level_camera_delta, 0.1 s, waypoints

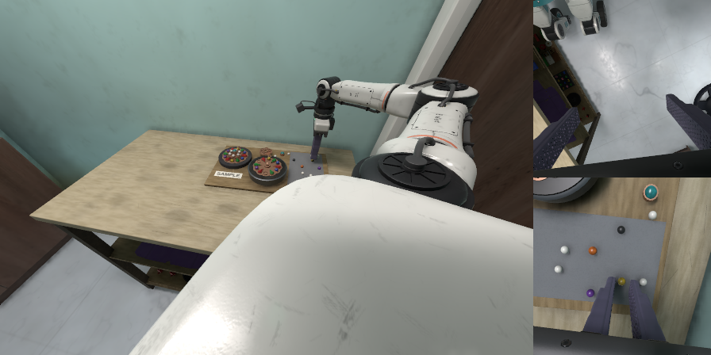R 198 436 611, 0 100 0, 20 0 98, 21. L -453 28 -183, 0 100 0, -49 0 -87, 128. Base. Head -61 43. Camera 483, 0 68 73, 100 0 0

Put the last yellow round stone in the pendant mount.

R500516499500501500500 L500500500 B500500500 E501500
